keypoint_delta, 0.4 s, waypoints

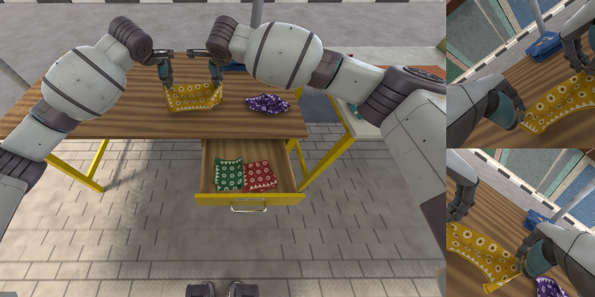R -27 454 638, 0 100 0, -5 0 100, 0, tips 24 51 151, 31 70 155, 6 67 153. L -230 450 629, -1 100 0, 0 0 -100, 0, tips 22 -54 150, 29 -70 154, 6 -65 152. Base. Head 0 56. Camera 1407, 0 83 56, 100 0 0

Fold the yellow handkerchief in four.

R500488484500499500500500500t501521491i499483493m501495497 L500487485500501500500501500t502482492i500515494m500504498 B500500500 E500500
